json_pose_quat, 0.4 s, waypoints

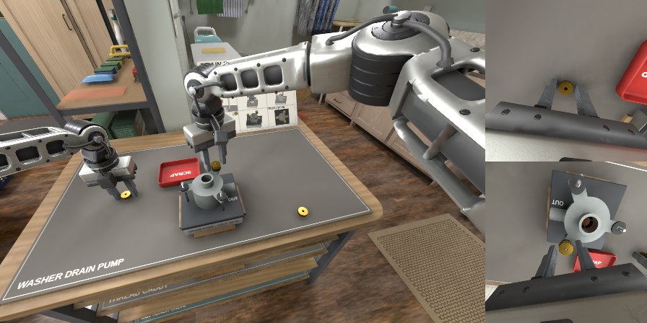R 500 -8 129, -1 0 -100, -45 89 0, 36. L 525 265 25, 0 0 -100, 7 -100 0, 36. Base. Camera 122 -15 466, 73 -13 -67, -18 -98 0
{"right": {"position": [0.500, -0.008, 0.129], "rotation": [0.003, 0.229, -0.973, 0.000], "gripper": 0.036}, "left": {"position": [0.525, 0.265, 0.025], "rotation": [0.000, 0.999, 0.037, -0.001], "gripper": 0.036}, "base": [0.000, 0.000, 0.000]}

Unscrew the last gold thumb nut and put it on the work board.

{"right": {"position": [0.500, -0.008, 0.123], "rotation": [0.002, 0.230, -0.973, 0.000], "gripper": 0.000}, "left": {"position": [0.525, 0.265, 0.075], "rotation": [0.000, 0.999, 0.038, 0.000]}, "base": [-0.001, 0.000, 0.000]}
